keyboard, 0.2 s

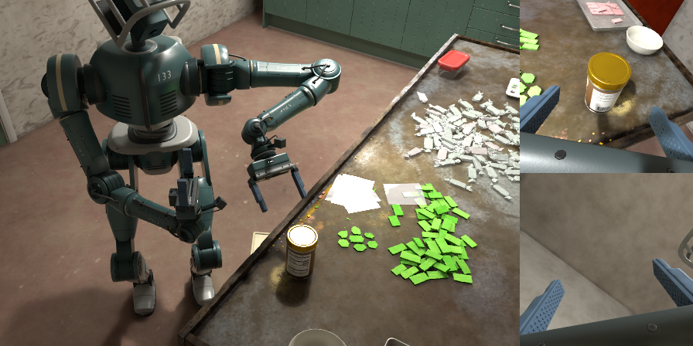R -165 756 945, -1 -100 0, -2 0 100, 110. L 83 894 987, 39 55 -74, -88 0 -47, 110. Camera 1060, 1 63 78, 100 -2 0

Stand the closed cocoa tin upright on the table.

esc
